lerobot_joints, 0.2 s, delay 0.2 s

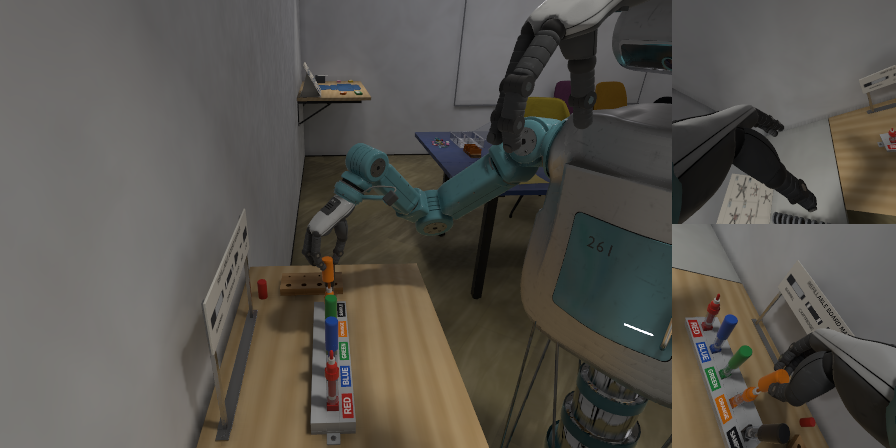R joints 15 41 17 119 43 -96 9, 443 -414 1013, 0 0 -100, 100 -3 0, 17, tips 15 31 124, 23 63 125, 6 64 125. L joints 123 7 -60 75 72 -115 61, 472 27 1383, 0 0 -100, -100 0 0, 96, tips 15 12 123, 21 -106 124, 4 -106 125. Torso joints 350. Base. Camera 834 252 1465, -48 -77 -43, -85 53 -1
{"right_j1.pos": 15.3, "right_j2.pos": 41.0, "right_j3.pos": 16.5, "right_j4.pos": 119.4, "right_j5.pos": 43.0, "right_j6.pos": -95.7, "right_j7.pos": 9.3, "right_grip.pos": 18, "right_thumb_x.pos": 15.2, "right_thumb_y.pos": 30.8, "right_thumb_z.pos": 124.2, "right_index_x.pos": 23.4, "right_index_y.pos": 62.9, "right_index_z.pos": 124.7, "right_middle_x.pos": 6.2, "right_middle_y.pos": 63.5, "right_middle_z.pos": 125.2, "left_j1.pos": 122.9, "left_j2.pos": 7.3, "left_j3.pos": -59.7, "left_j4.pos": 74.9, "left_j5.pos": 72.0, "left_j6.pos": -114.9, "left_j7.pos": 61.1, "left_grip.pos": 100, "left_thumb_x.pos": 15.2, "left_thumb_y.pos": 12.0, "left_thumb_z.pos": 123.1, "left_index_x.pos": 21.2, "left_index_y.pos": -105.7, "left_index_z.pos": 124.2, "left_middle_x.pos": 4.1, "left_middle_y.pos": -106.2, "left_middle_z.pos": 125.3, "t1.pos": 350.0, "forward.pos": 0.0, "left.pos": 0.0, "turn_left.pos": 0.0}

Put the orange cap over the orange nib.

{"right_j1.pos": 14.5, "right_j2.pos": 41.7, "right_j3.pos": 14.5, "right_j4.pos": 120.9, "right_j5.pos": 40.2, "right_j6.pos": -95.6, "right_j7.pos": 9.2, "right_grip.pos": 3, "right_thumb_x.pos": 16.1, "right_thumb_y.pos": 41.4, "right_thumb_z.pos": 121.2, "right_index_x.pos": 22.5, "right_index_y.pos": 58.0, "right_index_z.pos": 123.1, "right_middle_x.pos": 5.6, "right_middle_y.pos": 57.9, "right_middle_z.pos": 122.4, "left_j1.pos": 122.9, "left_j2.pos": 7.2, "left_j3.pos": -59.7, "left_j4.pos": 74.9, "left_j5.pos": 72.0, "left_j6.pos": -114.8, "left_j7.pos": 61.1, "left_grip.pos": 100, "left_thumb_x.pos": 15.2, "left_thumb_y.pos": 12.0, "left_thumb_z.pos": 123.1, "left_index_x.pos": 21.2, "left_index_y.pos": -105.7, "left_index_z.pos": 124.2, "left_middle_x.pos": 4.1, "left_middle_y.pos": -106.2, "left_middle_z.pos": 125.3, "t1.pos": 350.0, "forward.pos": -0.2, "left.pos": -0.1, "turn_left.pos": 0.0}
